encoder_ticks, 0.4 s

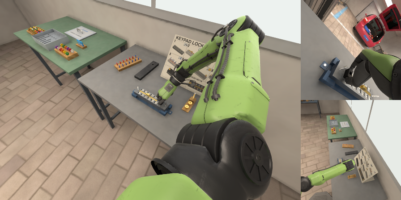R joints -58 108 85 48 20, 376 -430 62, 31 6 -95, -7 100 4, 12, tips 16 28 124, 16 66 125, 6 45 63, -10 43 56. Torso joints 753. Base. Head -46 52. Camera 103 -55 652, 43 -45 -78, -72 -70 0
1387,3277,3014,2595,2278,12,16,28,124,16,66,125,6,45,63,-10,43,56,753,0,0,2048,1527,2635

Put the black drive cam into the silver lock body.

1385,3277,3012,2598,2278,0,18,44,119,17,50,120,7,45,63,-10,42,56,748,0,0,2048,1527,2635
